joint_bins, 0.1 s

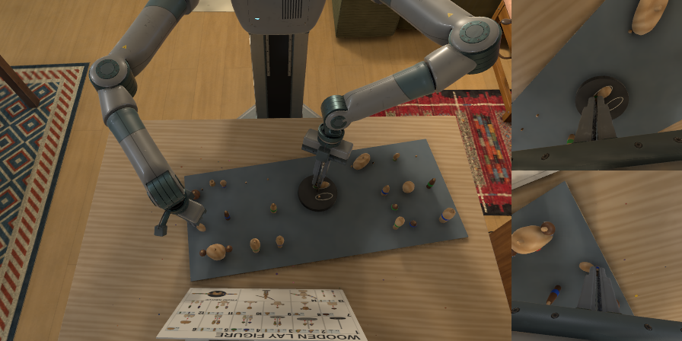R joints 85 30 -96 65 -85 84 -120, 725 -250 39, -9 4 -100, -43 -90 0, 5. L joints 100 33 -117 114 -107 59 -117, 597 119 51, 25 -11 -96, 41 91 0, 4. Torso joints 761. Base. Camera 1128 6 1089, -48 -6 -88, -3 100 -6

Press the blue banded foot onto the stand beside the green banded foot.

128 128 128 129 128 128 128 0 130 129 129 130 130 129 128 0 128 128 128 128
